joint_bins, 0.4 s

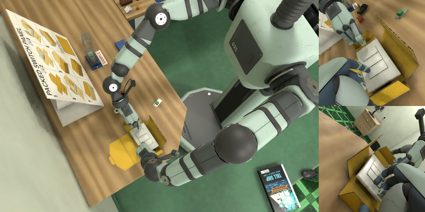R joints 89 1 38 48 -11 -53 -96, 533 45 28, -5 15 -99, -28 95 16, 27, tips 12 12 90, 13 68 91, 5 37 62, -9 34 55. L joints 112 16 1 81 -28 -32 -60, 507 191 40, -25 5 -97, -41 90 15, 61, tips 12 11 103, 13 -90 103, 5 -37 63, -8 -34 56. Torso joints 739. Base. Camera 568 332 947, -16 -33 -93, -95 31 5

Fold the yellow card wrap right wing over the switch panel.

126 127 128 124 128 126 128 90 129 127 128 128 128 128 128 128 128 128 128 128 128 128 128 128 128 128 128 143 128 128 128 128 134 129 128 128 128 128 128 128 128 128 128 128
